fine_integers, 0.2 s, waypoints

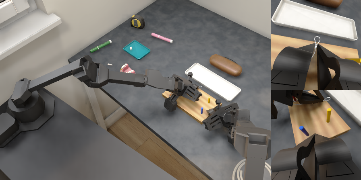R 503 -115 28, 26 71 -66, 94 -33 3, 0. L 576 -8 29, 67 -16 -72, -20 -98 2, 5. Camera -187 -449 1100, 44 47 -77, 63 -77 -11
50289,-11461,2798,-20319,-14605,-9482,0,57596,-777,2880,28146,-2760,11219,502

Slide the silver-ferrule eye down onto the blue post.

50255,-11548,2807,-20334,-14814,-9458,0,57459,-751,2904,28049,-3026,11337,6
